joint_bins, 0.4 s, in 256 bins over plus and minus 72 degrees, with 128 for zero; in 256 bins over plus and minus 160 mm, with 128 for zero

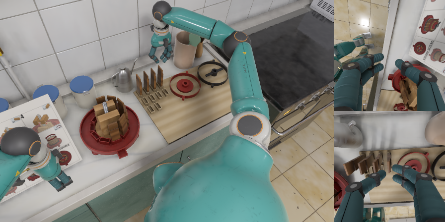R joints 88 77 -69 72 -84 93 -56, 531 -445 187, 0 -2 -100, -33 -94 2, 12, tips 0 -15 146, 12 14 147, -12 14 147. L joints 107 72 -78 118 -72 83 57, 399 166 222, 2 -9 -100, 98 -19 4, 22, tips 0 20 145, 12 -19 147, -12 -19 146. Torso joints 473. Base. Camera 27 196 924, 33 -48 -81, -77 -63 6

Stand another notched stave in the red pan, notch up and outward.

127 127 128 128 128 126 128 24 128 128 128 128 128 128 128 128 128 128 128 128 128 128 128 128 45 128 128 128 128 128 128 128 128 128 128 128 128 128
